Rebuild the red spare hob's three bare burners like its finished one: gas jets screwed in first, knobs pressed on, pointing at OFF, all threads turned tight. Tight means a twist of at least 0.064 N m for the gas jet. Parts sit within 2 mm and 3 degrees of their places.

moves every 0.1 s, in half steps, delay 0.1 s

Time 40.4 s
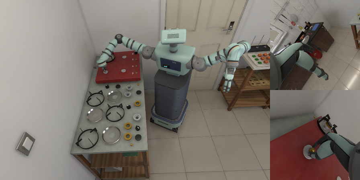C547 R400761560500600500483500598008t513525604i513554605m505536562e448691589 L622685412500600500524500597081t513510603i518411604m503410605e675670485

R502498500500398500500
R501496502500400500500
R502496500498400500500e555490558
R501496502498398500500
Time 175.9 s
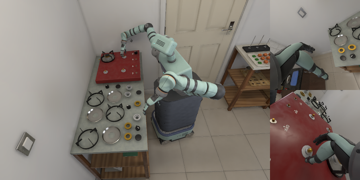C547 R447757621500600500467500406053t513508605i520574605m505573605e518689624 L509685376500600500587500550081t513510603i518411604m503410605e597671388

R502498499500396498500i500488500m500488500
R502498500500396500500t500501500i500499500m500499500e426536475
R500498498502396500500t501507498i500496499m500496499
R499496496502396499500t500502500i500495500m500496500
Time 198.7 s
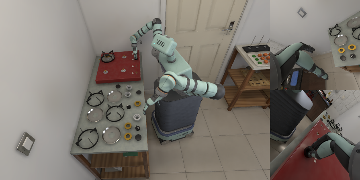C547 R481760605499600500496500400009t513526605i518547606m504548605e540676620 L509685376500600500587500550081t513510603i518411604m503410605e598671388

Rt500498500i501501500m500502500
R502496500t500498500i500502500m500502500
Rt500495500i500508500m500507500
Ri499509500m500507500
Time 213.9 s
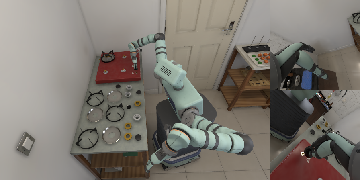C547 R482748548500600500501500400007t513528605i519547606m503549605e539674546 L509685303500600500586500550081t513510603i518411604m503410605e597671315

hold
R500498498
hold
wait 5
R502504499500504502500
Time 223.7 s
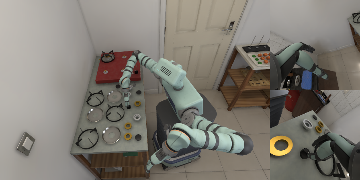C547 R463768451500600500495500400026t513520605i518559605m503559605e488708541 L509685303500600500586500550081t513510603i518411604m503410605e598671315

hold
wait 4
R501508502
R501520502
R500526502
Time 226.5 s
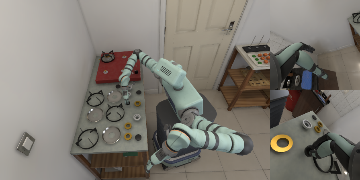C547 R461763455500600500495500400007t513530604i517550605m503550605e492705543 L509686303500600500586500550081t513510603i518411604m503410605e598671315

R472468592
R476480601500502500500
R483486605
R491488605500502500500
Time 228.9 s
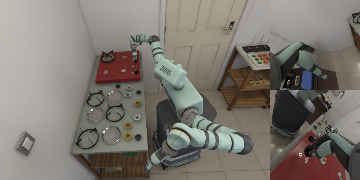C547 R481746576499600500500500400007t513530604i519549605m504550605e527682550 L509685303500600500586500550081t513510603i518411604m503410605e597671315

hold
hold
R502496499500500498500
hold
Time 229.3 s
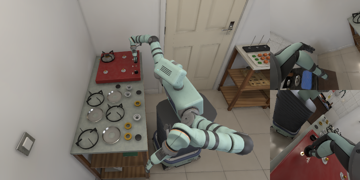C547 R481748576499600500500500400007t513530604i519549605m504550605e526682550 L509685303500600500586500550081t513510603i518411604m503410605e597671315

hold
hold
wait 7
R502512499
R502526499500502500500
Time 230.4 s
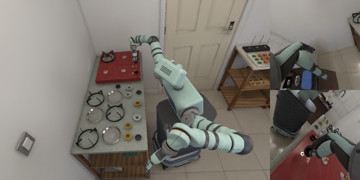C547 R481748576500600500500500400007t513530604i519549605m504550605e526682550 L509685303500600500586500550081t513510603i518411604m503410605e597671315

R502536499
R502542499502502500500
R502534499502502500500
R502522499
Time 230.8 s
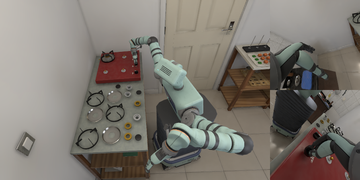C547 R481757576500600501498501400007t513530604i519549605m504550605e524684551 L509685303500600500586500550081t513510603i518411604m503410605e597671315

hold
hold
R502496499t503516494m500495498
hold
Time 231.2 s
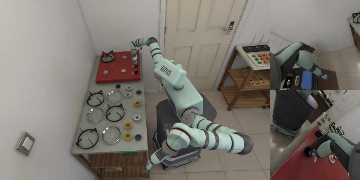C547 R481760575500600501498501400007t513530604i519549605m504550605e523685551 L509685303500600500586500550081t513510603i518411604m503410605e597671315

hold
R502504500
R502510499500502500500
R502516499
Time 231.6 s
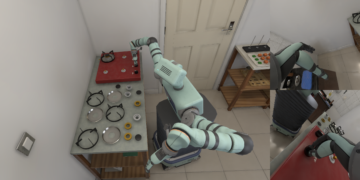C547 R481760575500600501498501400007t514530604i519549605m503550605e523686551 L509685303500600500586500550081t513510603i518411604m503410605e597671315

R502522500
R502524500t502517494
R502526500
hold
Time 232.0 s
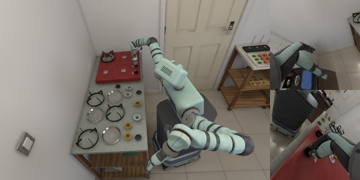C547 R481760575499600502497502400007t513529604i518548605m503549604e523686551 L509686302500600500586500550081t513510603i518411604m503410605e597671315

hold
R501518502
R501510502
R501502502
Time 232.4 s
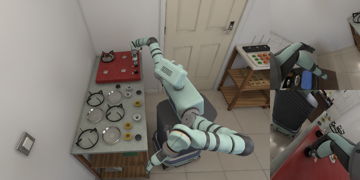C547 R481760575500600502497502400007t513529604i518548605m503549604e523686551 L509686302500600500586500550081t513510603i518411604m503410605e597671315

R502496500
R502494500
R502492499
R502492499
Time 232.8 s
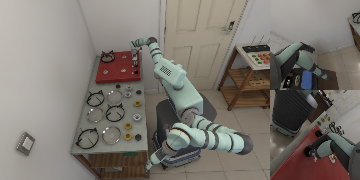C547 R481760575500600501497501400007t513529604i519549605m503549605e523685551 L509685303500600499586500550081t513510603i518411604m503410605e597671315

R502492499
hold
hold
hold
R502496499
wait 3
R502496499
hold
hold
Rt501516495m500494498
Rt500511496i499493497m500496498
R502494499t500503499i500498499m500499499
R502492499t500499500i500501500m500501500
Rt500499500i500501500m500502500
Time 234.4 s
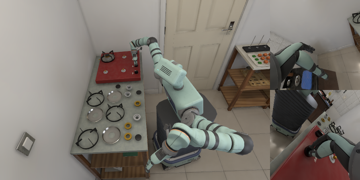C547 R481760575500600501497501400009t513528605i519550605m503550605e523685551 L509685303500600500586500550081t513510603i518411604m503410605e597671315

Rt500499500i500502500m500502500
Rt500498500i500502500m500503500
Rt500494499i500506500m500506500
hold
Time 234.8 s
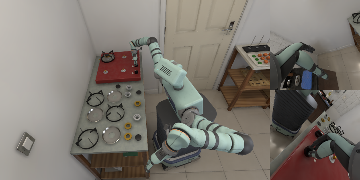C547 R481760575500600501497501400014t513526605i519552605m503553605e523685551 L509685303500600500586500550081t513510603i518411604m503410605e597671315

Rt500496500i499504500m500503500
hold
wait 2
R502494500
R502486500
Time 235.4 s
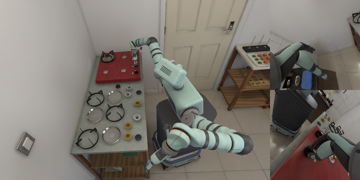C547 R481760575500600501497501400023t513521605i518557605m503557605e523685551 L509685303500600500586500550081t513510603i518411604m503410605e597671315

R502476499
R502464499
R502456499
R502458500
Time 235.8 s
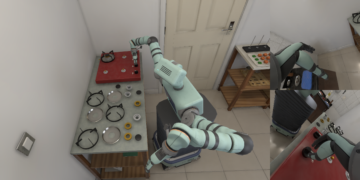C547 R481755575500600501497501400023t513521605i518557605m503557605e525683550 L509685303500600500586500550081t513510603i518411604m503410605e597671315

R502466500
R502480499
hold
hold
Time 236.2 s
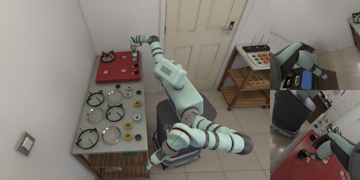C547 R481748575500600501497501400023t513521605i518557605m503557605e526681550 L509685303500600500586500550081t513510603i518411604m503410605e597671315

hold
Rt500499500i500502500
Rt500492501i501511502m500506501
Rt500480501i501521502m501517502
Rt500473499i502527499m502526501
Rt500476498i501521497m502525499
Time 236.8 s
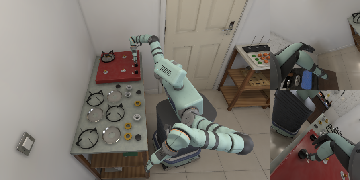C547 R481748575500600501497501400041t512513606i519569607m503564606e526681550 L509685303500600500586500550081t513510603i518411604m503410605e597671315

R502496500i501511497m501517498
hold
hold
hold
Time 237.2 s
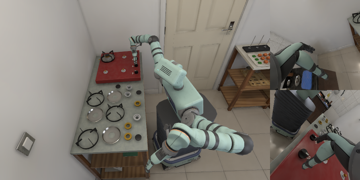C547 R481748575500600501497501400081t512490603i520587605m505589605e526681550 L509685303500600500586500550081t513510603i518411604m503410605e597671315

hold
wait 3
R493486486t500509501i500497500m500496500
R483478471498502500500t500514501i500491500m500491500
R471484451498504501500t500516501i500489500m500488500
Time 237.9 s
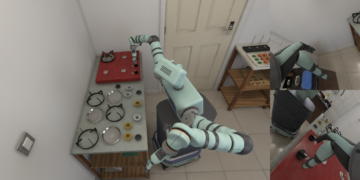C547 R480747573500600501497501400079t513494604i520584606m505588605e527681549 L509685303500600500586500550081t513510603i518411604m503410605e597671315

R459494434498506501500t500514500m500488500
R450502423498506501500t500513500i500492499m500488500
R443510415496506501500t500513500i500489500m500488500
R442512411496506501500t500512500i500488500m500488500
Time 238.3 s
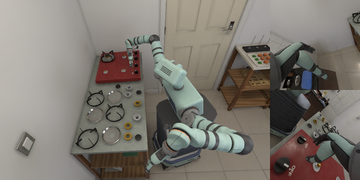C547 R470747558500600499493499400048t512512604i520572605m505572605e528679549 L509685303500600500586500550081t513510603i518411604m503410605e597671315

R442512411496506501500t500510500i500488500m500488500
R442514411496506501500t500509500i500488500m500488500
R443514409498506501500t500499500i500499500m500499500
R441512408497506503500t501506499i500497499m500497499
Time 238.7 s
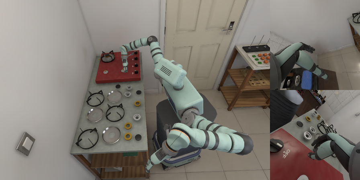C547 R457750538501600497489497401021t512524604i520557606m505558605e524681549 L509685303500600500586500550081t513510603i518411604m503410605e597671315

R441512410495506503500t500502500i500495500m500495500
R441514410496506501500t501503499i500496499m500496499
R441514410496506501500t500499500i500499500m500499500
R441514408497508503500t500499500i500499500m501500500
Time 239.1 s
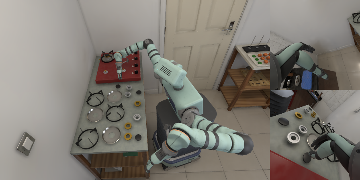C547 R443754518500600495484495401015t513526604i520554605m505554605e515688550 L509685303500600500586500550081t513510603i518411604m503410605e598671315

R443514409497510503500t500506499i500497500m500497500
R443512409495512503500t500500501i500499500m500499500
R441512410497512503500t500502500i500499500m500499500e436540477
R441514410498510501500t501507498i499496499m500496499
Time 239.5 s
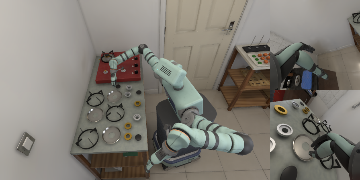C547 R430757498499600493477493403013t513527604i520553605m505553605e503698548 L509685303500600500586500550081t513510603i518411604m503410605e598671315

R441512410498510501500t500499500i500500501m500499500
R442514411497514503500i500501501
R442514411497516503500
R442514411497516503500
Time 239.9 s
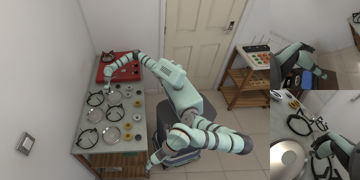C547 R417761478498600491468491406012t513528604i520552606m505552605e488706540 L509685303500600500586500550081t513510603i518411604m503410605e598671315

R442514411497518503500
R446516414497518503500
R450516421498516501500
R458518438500514502500
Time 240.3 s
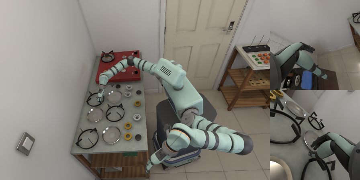C547 R405765459496599490457489411013t513526604i520552606m505552605e476712528 L509685303500600500586500550081t513510603i518411604m503410605e598671315

R469518453499510504500
R484520473499506504500
R496520491
R500512500
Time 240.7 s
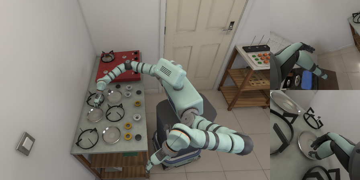C547 R399769450494599489451488414013t513526604i520552606m505552605e469716519 L509686303500600500586500550081t513510603i518411604m503410605e598671315

hold
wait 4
R501496502
hold
hold
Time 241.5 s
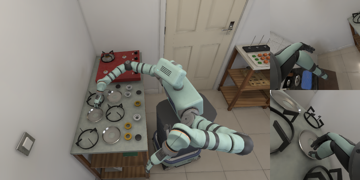C547 R399770450493599489451488414013t513526604i520552606m505552605e469717518 L509685303500600500586500550081t513510603i518411604m503410605e598671315

hold
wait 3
R503508503
R503518503
R501526502
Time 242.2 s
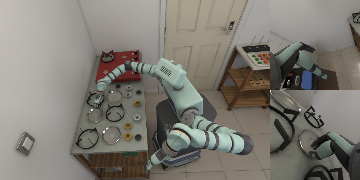C547 R399772450493599489451488414013t513526604i520552606m505552605e469717518 L509685303500600500586500550081t513510603i518411604m503410605e598671315

R501528502t500502500i500496499m500498500
R501524502500500498500t500504500i500494499m500496500
R501516502i500494500
R502506500t500504500i500496500m500496500
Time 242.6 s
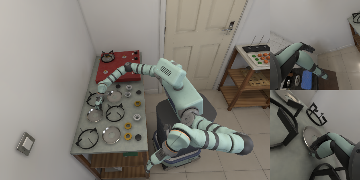C547 R398778451494599490451488414007t513529604i520548605m505549605e469721517 L509685303500600500586500550081t513510603i518411604m503410605e598671315

Rt500503500i500501500m500496500
Rt500503500m500496500
Rt500499500m500496500
Rt500506498i500496499m500497499
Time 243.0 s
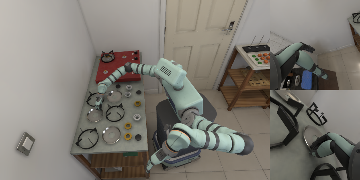C547 R398778451494599490451488414004t513531605i520548605m505546605e469721517 L509685303500600500586500550081t513510603i518411604m503410605e598671315

Rt501515494i499491497m499494496
Rt502521491i498489496m499492495
hold
Ri498492497
hold
